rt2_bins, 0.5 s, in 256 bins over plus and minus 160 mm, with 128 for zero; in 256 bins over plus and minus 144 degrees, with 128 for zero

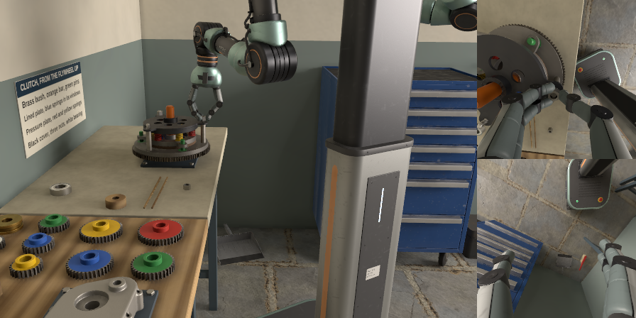R 301 -339 227, 0 0 -100, 0 100 0, 126, tips 0 -75 146, 12 74 147, -12 74 147. L 326 241 141, 3 6 -100, -51 -86 -7, 5, tips 0 11 144, 12 -11 146, -12 -13 146. Base. Camera -878 785 455, 83 -46 -32, -48 -88 1

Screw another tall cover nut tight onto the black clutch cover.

0 128 128 128 128 128 128 0 128 128 128 128 128 128 128 128 128 127 130 128 128 128 91 255 128 128 128 128 128 128 128 128 128 128 128 128
